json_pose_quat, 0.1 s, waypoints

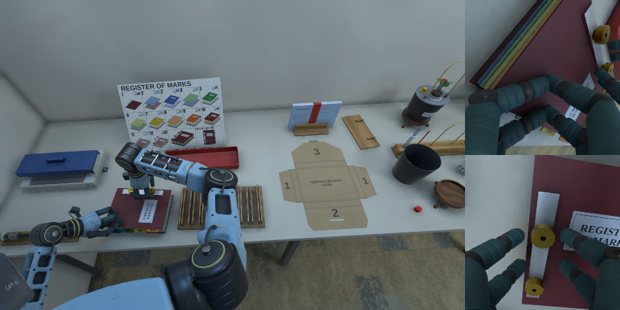R 534 -123 69, 3 8 -100, -92 38 0, 35, tips 19 -26 131, 19 25 131, -19 25 131, -19 -25 131. L 481 7 53, 21 -65 -73, 22 -70 68, 0, tips 19 7 128, 19 0 122, -19 -2 122, -19 5 129. Base. Camera -27 -234 909, 53 -24 -81, -46 -89 -3
{"right": {"position": [0.534, -0.123, 0.069], "rotation": [0.034, -0.556, 0.830, 0.023], "gripper": 0.035, "thumb": [0.019, -0.026, 0.131], "index": [0.019, 0.025, 0.131], "middle": [-0.019, 0.025, 0.131], "ring": [-0.019, -0.025, 0.131]}, "left": {"position": [0.481, 0.007, 0.053], "rotation": [0.360, 0.920, 0.142, 0.059], "gripper": 0.000, "thumb": [0.019, 0.007, 0.128], "index": [0.019, 0.000, 0.122], "middle": [-0.019, -0.002, 0.122], "ring": [-0.019, 0.005, 0.129]}, "base": [0.000, 0.000, 0.000]}

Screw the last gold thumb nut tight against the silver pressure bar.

{"right": {"position": [0.525, -0.122, 0.069], "rotation": [0.027, -0.746, 0.665, 0.031], "gripper": 0.019, "thumb": [0.019, -0.014, 0.131], "index": [0.019, 0.013, 0.131], "middle": [-0.019, 0.013, 0.131], "ring": [-0.019, -0.013, 0.131]}, "left": {"position": [0.481, 0.005, 0.049], "rotation": [0.367, 0.917, 0.142, 0.058], "thumb": [0.019, -0.009, 0.118], "index": [0.019, 0.016, 0.110], "middle": [-0.019, 0.016, 0.109], "ring": [-0.019, -0.020, 0.109]}}
